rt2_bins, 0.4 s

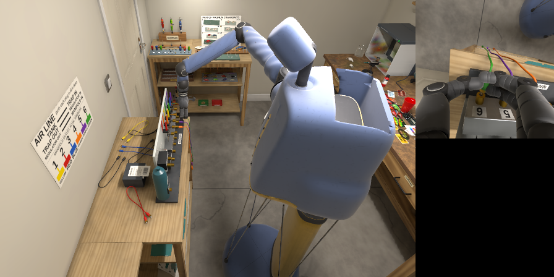R 717 -477 916, 2 9 -100, -43 90 7, 0, tips 0 -13 159, 15 -2 155, -15 13 162. Base. Camera 144 859 2076, 21 -70 -69, -96 -28 0

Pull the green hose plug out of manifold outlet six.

0 122 126 128 128 128 128 255 128 129 128 128 128 128 128 128 128 128 128 128
